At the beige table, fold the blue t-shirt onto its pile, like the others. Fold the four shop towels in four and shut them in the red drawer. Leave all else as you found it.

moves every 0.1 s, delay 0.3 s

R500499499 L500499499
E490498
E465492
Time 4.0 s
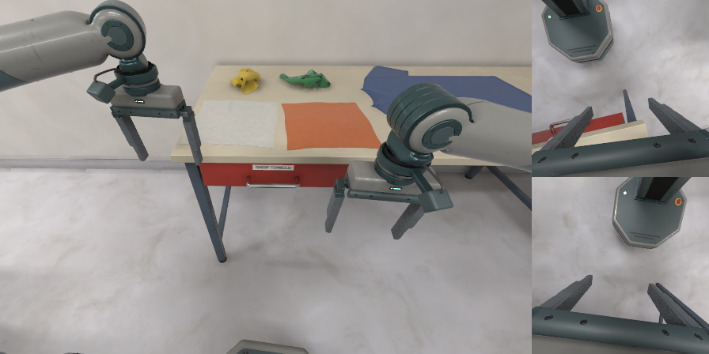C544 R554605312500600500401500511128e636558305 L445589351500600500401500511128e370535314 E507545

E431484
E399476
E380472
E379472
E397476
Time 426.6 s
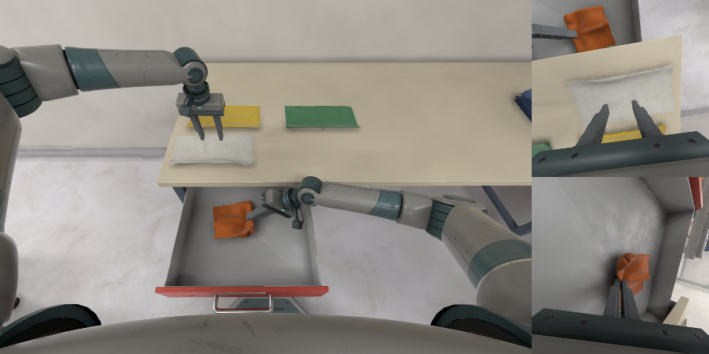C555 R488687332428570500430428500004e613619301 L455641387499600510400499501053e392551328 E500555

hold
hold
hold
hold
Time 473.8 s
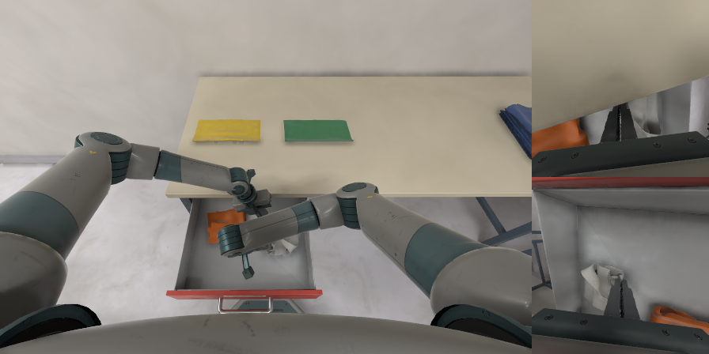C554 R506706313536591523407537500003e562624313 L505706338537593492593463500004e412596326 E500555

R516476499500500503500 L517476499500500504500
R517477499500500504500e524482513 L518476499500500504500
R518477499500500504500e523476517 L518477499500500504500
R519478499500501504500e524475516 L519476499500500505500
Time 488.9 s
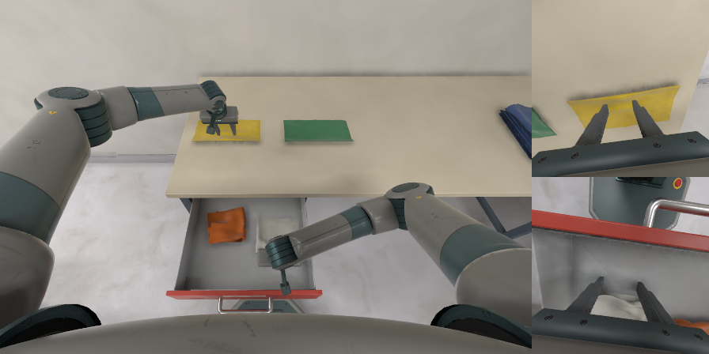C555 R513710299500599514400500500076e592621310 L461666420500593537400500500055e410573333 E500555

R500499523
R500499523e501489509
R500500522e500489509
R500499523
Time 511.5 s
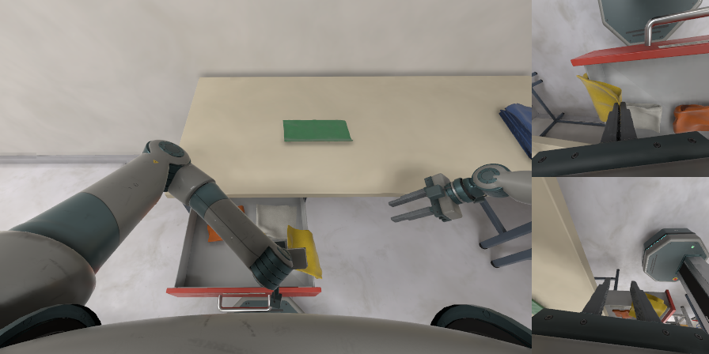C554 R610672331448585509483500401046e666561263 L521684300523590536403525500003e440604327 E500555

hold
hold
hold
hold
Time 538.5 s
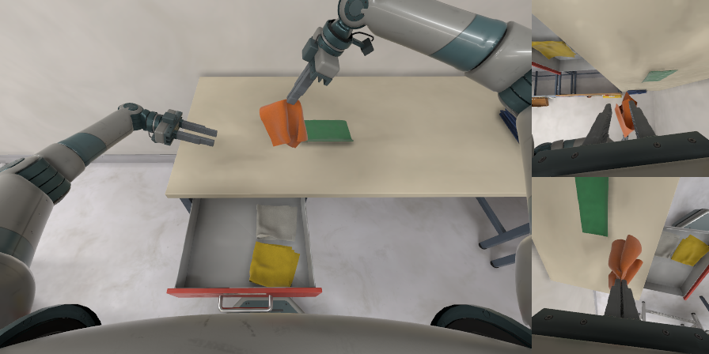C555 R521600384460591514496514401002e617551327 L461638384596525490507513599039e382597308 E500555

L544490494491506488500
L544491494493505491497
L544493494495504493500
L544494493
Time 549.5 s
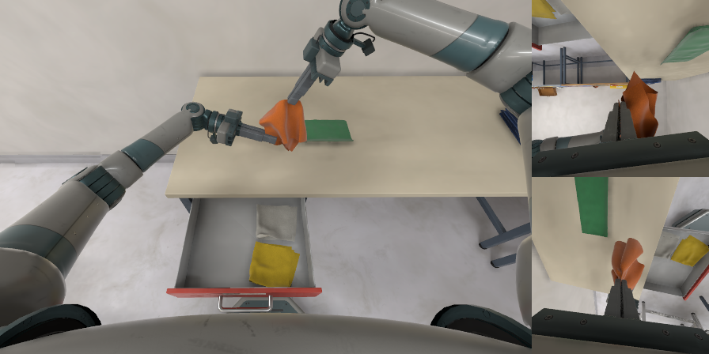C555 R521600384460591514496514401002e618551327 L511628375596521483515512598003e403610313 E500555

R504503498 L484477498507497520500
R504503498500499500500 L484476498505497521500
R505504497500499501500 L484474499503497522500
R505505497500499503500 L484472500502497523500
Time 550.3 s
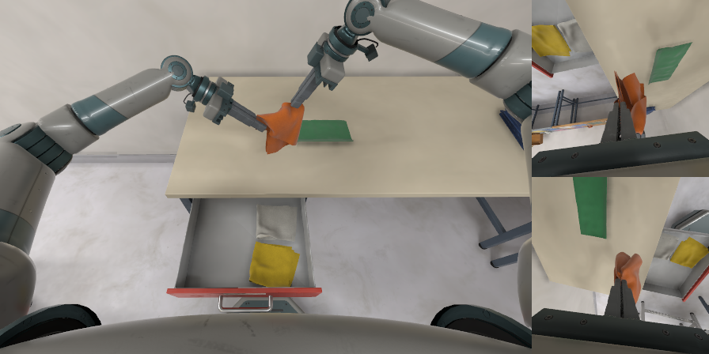C555 R524603384459590514497514401002e620553325 L501615374578562495506500600003e387583319 E500555

R506507498500499505500 L487468501501497520500e514450516
R505506498500499504500 L489474501500497516500
R504505498500500503500 L492480500500498512500
L494487500500499508500
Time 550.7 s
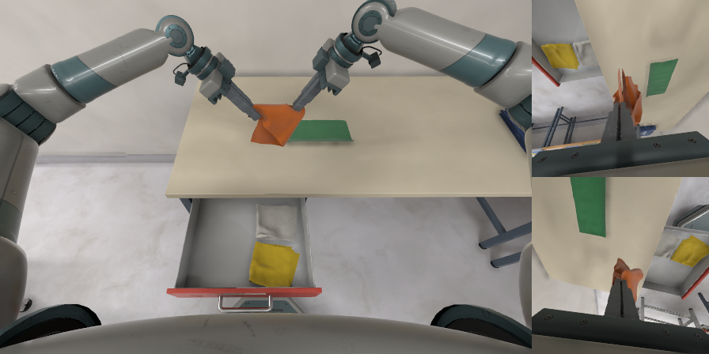C555 R525605383454588514497514401002e623556323 L497605375561579499501500600003e388567324 E500555

hold
hold
hold
hold
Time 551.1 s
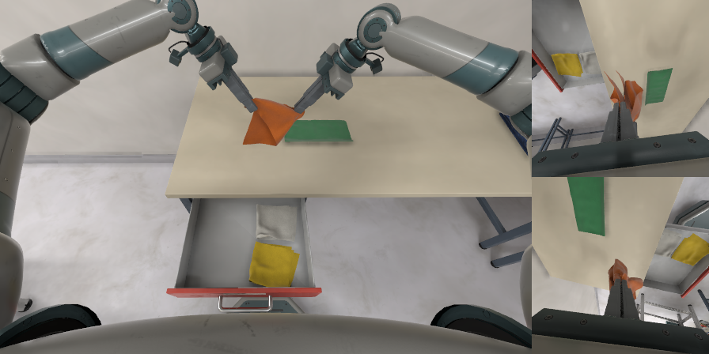C555 R526607383450586513497514401002e626559321 L494600375551586500499500600003e391556327 E500555

hold
hold
hold
hold
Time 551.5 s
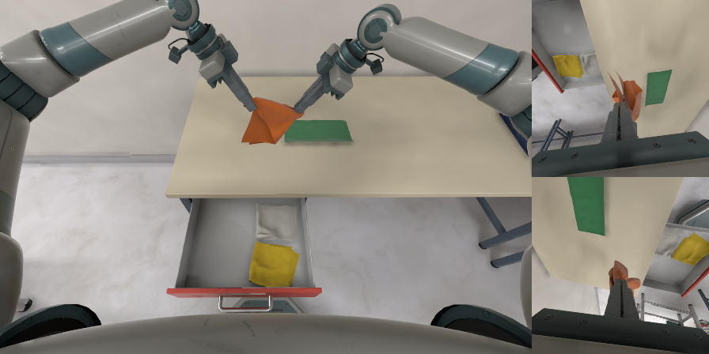C555 R526607383450586513497514401002e626559321 L494599375550587500499500600003e391555327 E500555

hold
hold
hold
hold
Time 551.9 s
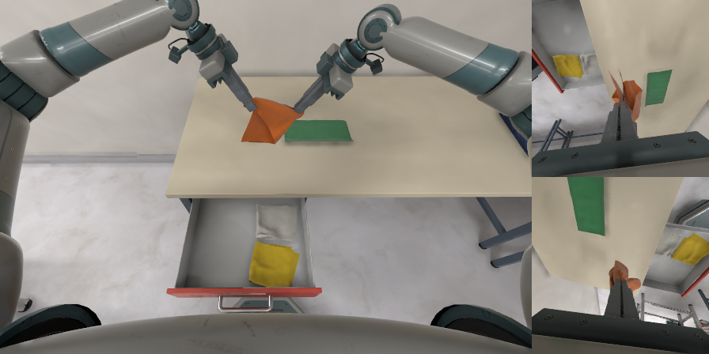C555 R526607383450586513497514401002e626559321 L494599375550587500499500600003e391555327 E500555

hold
hold
hold
hold
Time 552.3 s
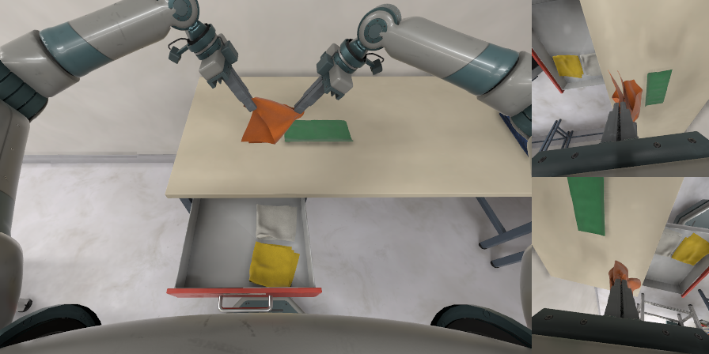C555 R526607383450586513497514401002e626559321 L494599375550587500499500600003e391555327 E500555

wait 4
R501499499500500500522
hold
hold
hold
R501497499500500499503 L501499498
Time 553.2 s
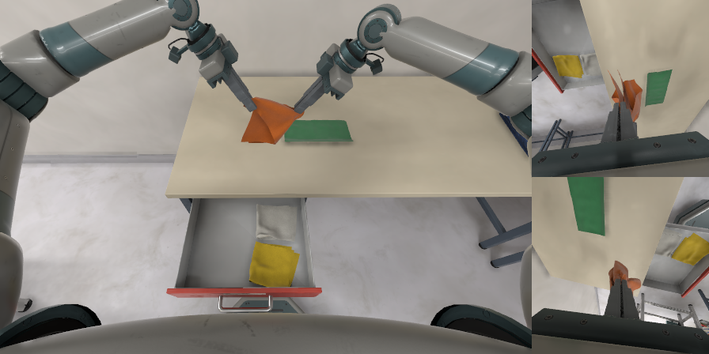C555 R526607383450586513497514401002e626559321 L494599375550587500499500600003e391555327 E500555

R503494498e499496501 L502499498
R508490497500500501506e505493497 L503496498500501501500
R516484496500500503500e513493491 L501490497500503503500
R526482495499499506507e519499485 L500481496500505506500
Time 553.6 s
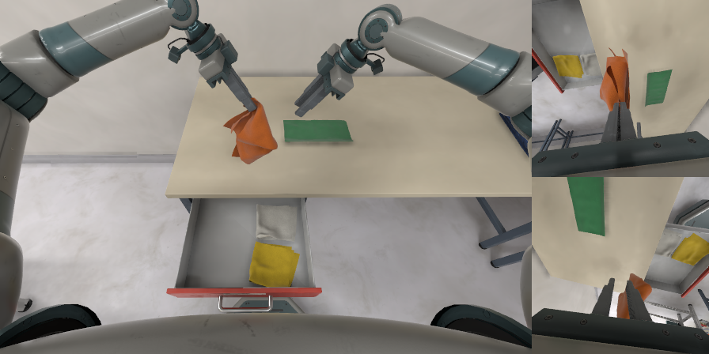C555 R527607383450586513497514401027e626559321 L494599375550587500499500600003e391555327 E500555

R534482495497499509500e524504480 L499471495501508509500
R539489496496498512500 L499466493501511511500
R540502498494496515500 L500466490501513513500
R538516501493494517500 L501467489502515514500
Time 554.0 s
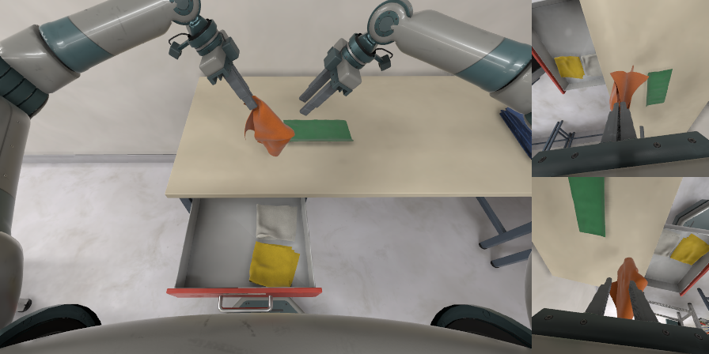C555 R531603382448585513497513401040e630557318 L495597375548588499502500600003e393553328 E500555

R535530503492492518500 L502469488503516515500
R533538503492491519500 L502470487503518514500
R532541502494490519500 L502471487503519513500
R530540500495491518500 L501471488504519512500
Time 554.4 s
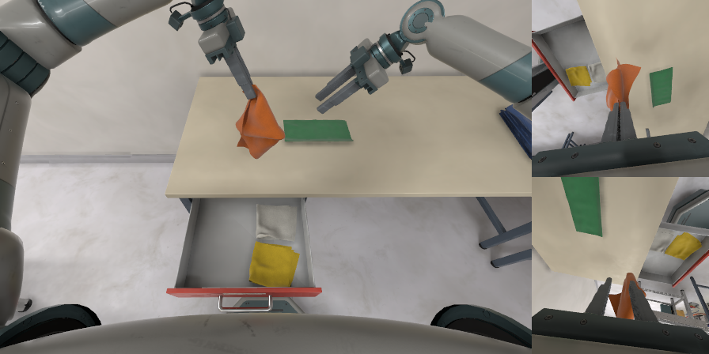C555 R542602382437577506499507400040e637562311 L494587373536593495514500599003e400543332 E500555

R529538497497492517500 L500471489504520511500e526470503
R527534495498493515500 L499472490504519510500e524473502
R524530493499494513500 L498474491504518509500
R519525493499495510500 L499478493504516507500
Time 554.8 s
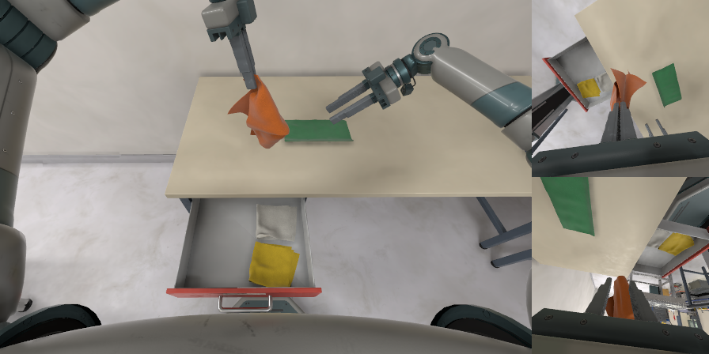C555 R552614383423563494508500400040e637574308 L495578370521597493533500594003e408534334 E500555

R514519493499496507500 L498482495503513505500
R509513495 L498488497502509503500
R505507496500498502500 L498493498
R502502498500499501500
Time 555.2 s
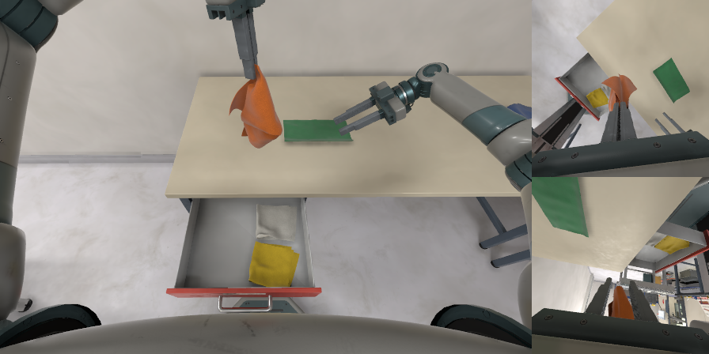C555 R560624382415551487515500401040e635583307 L495571367510599494550500586003e414526334 E500555

R500500498 L499498498
hold
hold
hold
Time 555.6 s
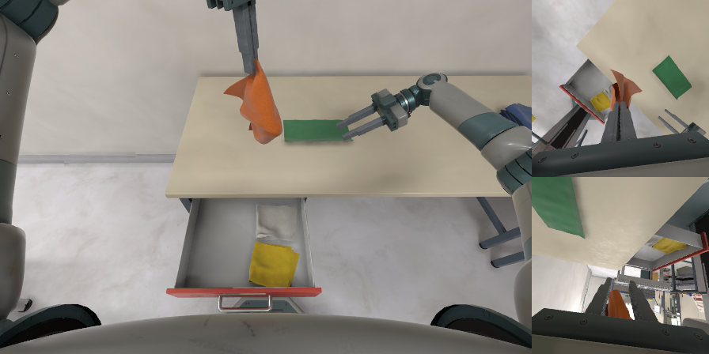C555 R563628381413547484518500402040e634586307 L495568367507600495557500582003e416524334 E500555

hold
R497498498 L498499499
hold
hold
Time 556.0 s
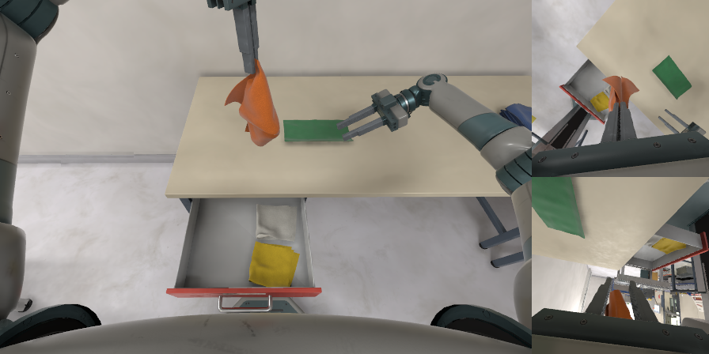C555 R563628381413547484518500402040e633586307 L495568367507600495557500582003e416524334 E500555

hold
hold
hold
hold
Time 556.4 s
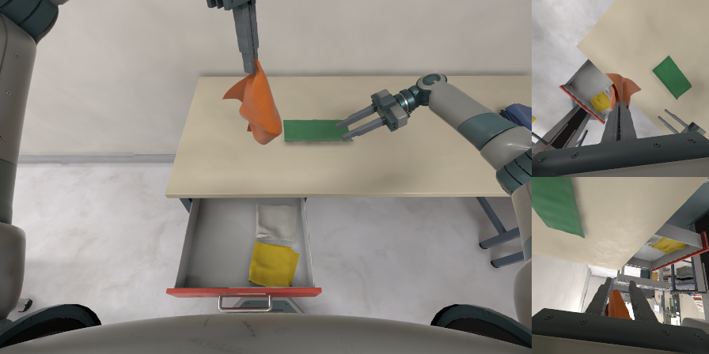C555 R563628381413547484518500402040e634586307 L495568367507600495557500582003e416524334 E500555

hold
hold
hold
hold
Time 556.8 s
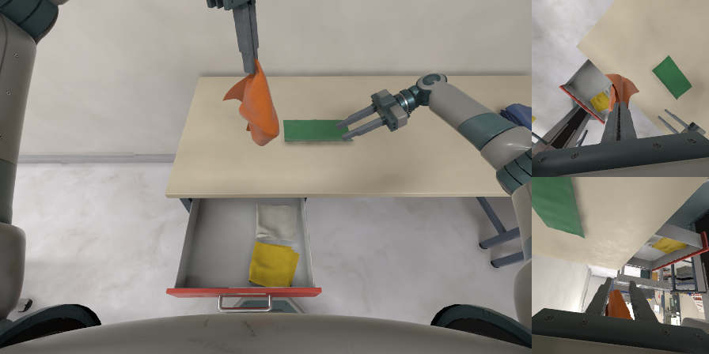C555 R563628381413547484518500402040e634586307 L495568367507600495557500582003e416524334 E500555

hold
hold
hold
hold
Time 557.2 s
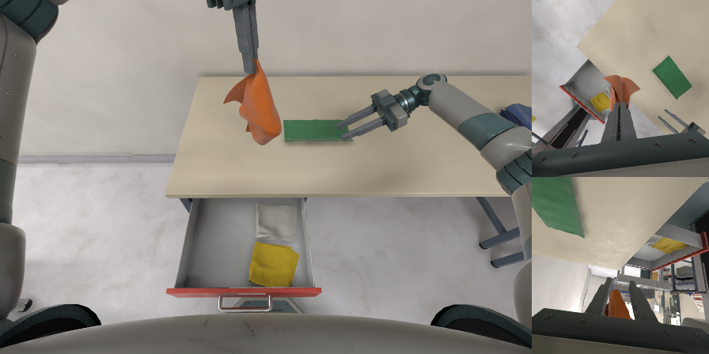C555 R563628381413547484518500402040e634586307 L495568367507600495557500582003e416524334 E500555

hold
hold
hold
hold
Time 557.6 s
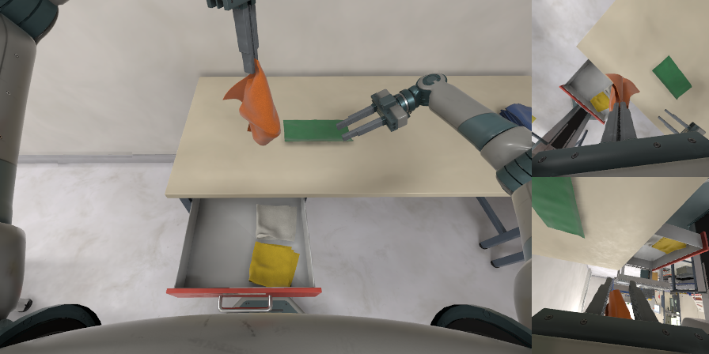C555 R563628381413547484518500402040e634586307 L495568367507600495557500582003e416524334 E500555

hold
hold
hold
hold
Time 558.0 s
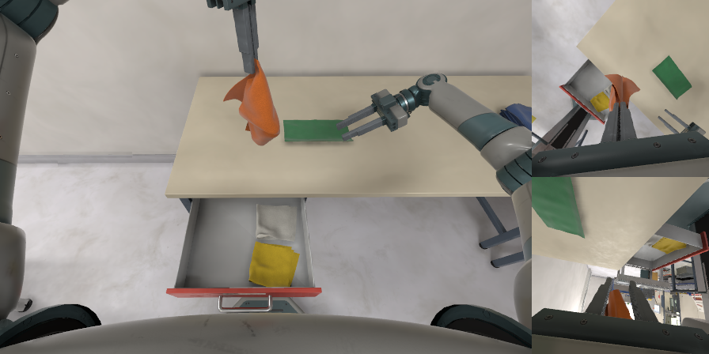C555 R563628381413547484518500402040e634586307 L495568367507600495557500582003e416524334 E500555

hold
hold
hold
hold
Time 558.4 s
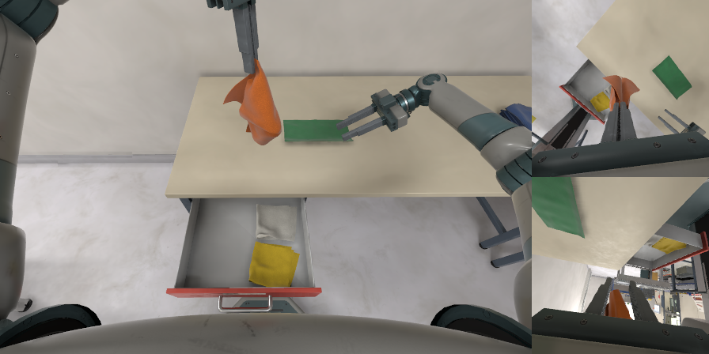C555 R563628381413547484518500402040e634586307 L495568367507600495557500582003e416524334 E500555

hold
hold
hold
hold
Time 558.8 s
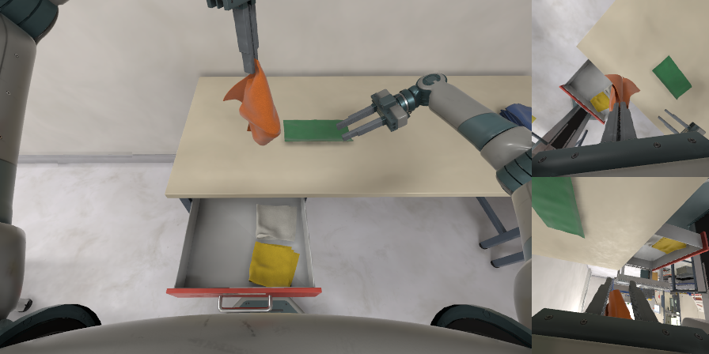C555 R563628381413547484518500402040e634586307 L495568367507600495557500582003e416524334 E500555

hold
hold
hold
hold
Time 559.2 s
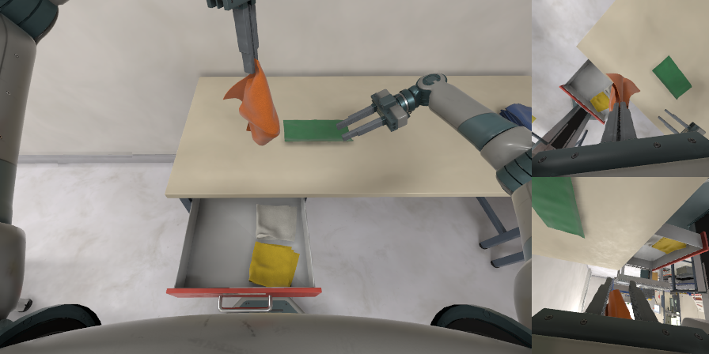C555 R563628381413547484518500402040e634586307 L495568367507600495557500582003e416524334 E500555

hold
hold
hold
hold
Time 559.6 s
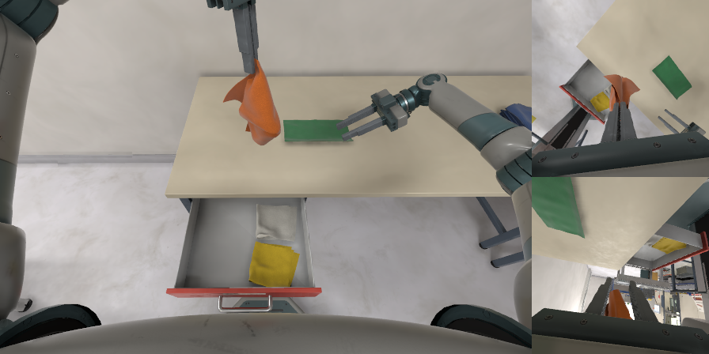C555 R563628381413547484518500402040e634586307 L495568367507600495557500582003e416524334 E500555

hold
hold
hold
hold
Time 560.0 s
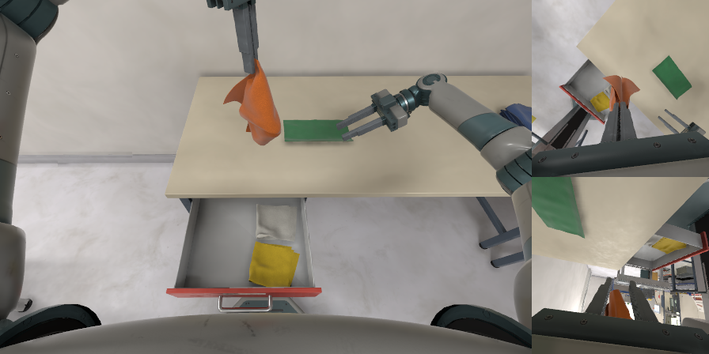C555 R563628381413547484518500402040e634586307 L495568367507600495557500582003e416524334 E500555

hold
hold
hold
hold
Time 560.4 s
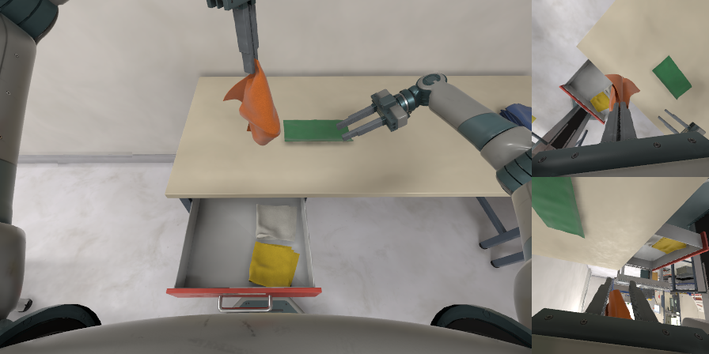C555 R563628381413547484518500402040e634586307 L495568367507600495557500582003e416524334 E500555

R498497498500500501500 L498499498500502500500
R497495497500501502500e500498501 L498500498500504500500
R495491495500501504500 L497501498500508500500
R493487493499502506500 L497501498500511500500e500497499
R490483491499503508500 L496502498500515500500e500492498
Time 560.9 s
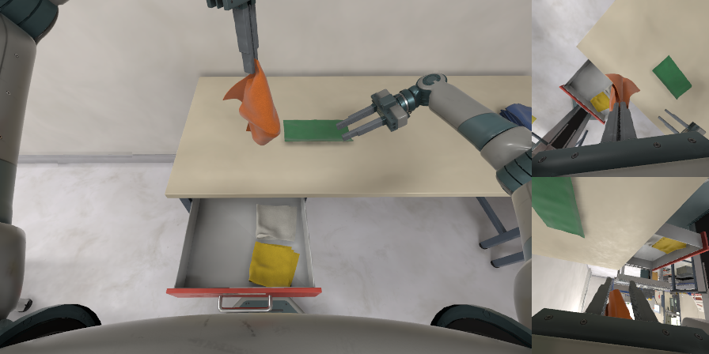C555 R563627381413547484518500402040e634586307 L495568367507600495558500582003e416524334 E500555

R487481490499503510500 L495502499501518500500e500492498
R483479489499503511500 L495502499501520500500e500498499
R480478488499503511500 L495502499500521499500e501503501
R478478488498504511500 L494502499500521499500
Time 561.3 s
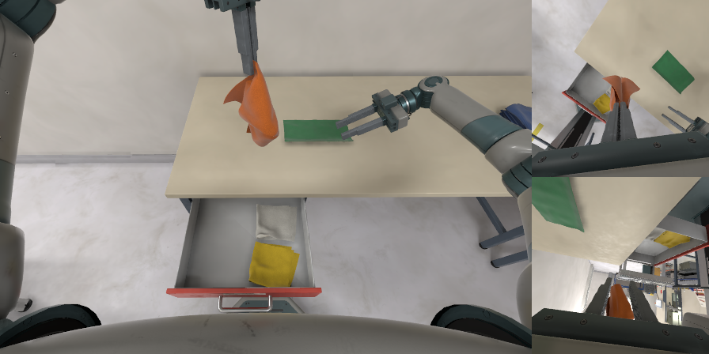C555 R561624379410541486516500401040e635586305 L494569367506600494567500574003e416523334 E500555

R477478488499504511500 L494503499500521500500
R474479487499504511500 L494503498500521500500e501500500
R472478487499504511500 L494503498500521500500e501495499
R468479487499504511500e498520490 L494502498500521500500e500494498
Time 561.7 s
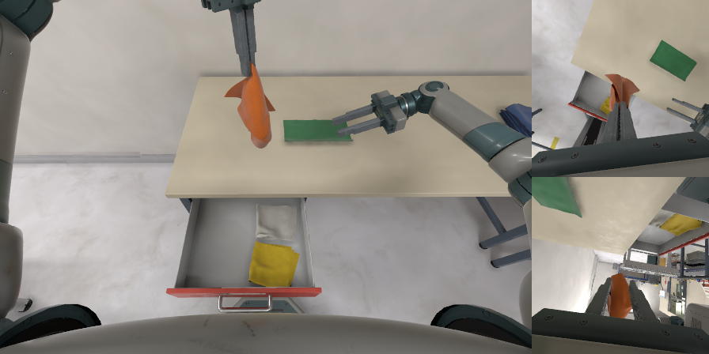C555 R555618376406531489512500401040e638588301 L493570367505600493582500558003e416522333 E500555

R465478488499504511500e495522491 L493502499500521500500
R465481488499504510500e493523493 L494502499501519500500
R467482490499503509497 L494502499500517500500
R473486491500503507500 L495502499500513500500
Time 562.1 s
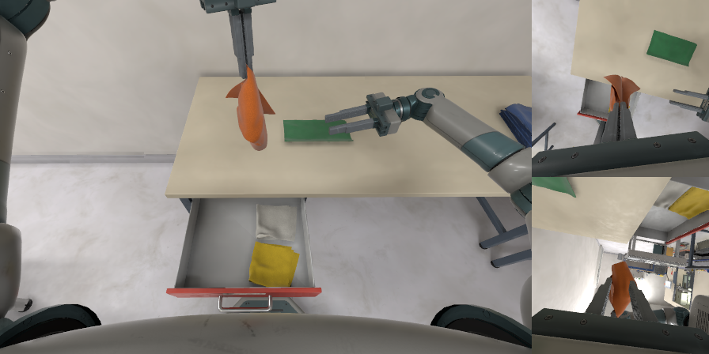C555 R547612372402520492508500400040e640591297 L492571367503600492592500538003e415522333 E500555

R479489493500502505500 L496501499500510500500
R487493495e494511499
Re494508501
R496498498500500501500
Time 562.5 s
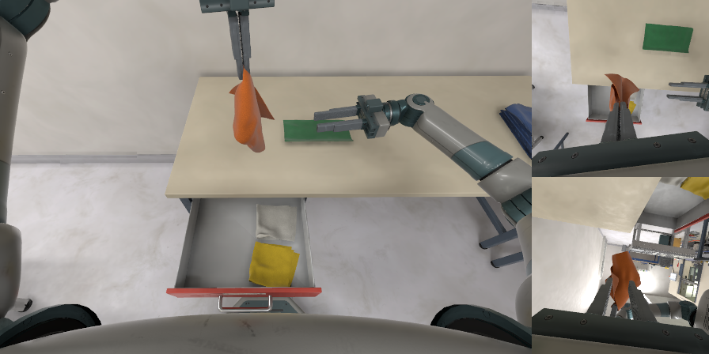C555 R537607370401511496504500400037e639597295 L490572367502600491598500521003e415522333 E500555

hold
hold
hold
hold
